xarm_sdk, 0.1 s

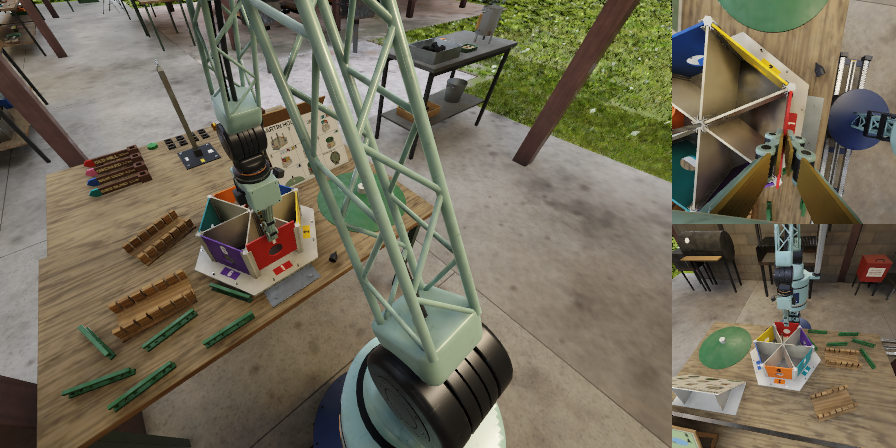R 596 7 205, 0 0 -100, -100 0 0, 4. Base. Camera 44 162 848, 53 -40 -74, -61 -80 0
arm.set_servo_cartesian([596.5, 6.6, 205.0, -180.0, 0.0, -90.0])
arm.set_gripper_position(18)
base.move(0.0, 0.0, 0.0)

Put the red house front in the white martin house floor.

arm.set_servo_cartesian([595.1, 6.4, 181.0, -179.6, -0.1, -90.0])
arm.set_gripper_position(0)
base.move(0.1, 0.1, 0.0)
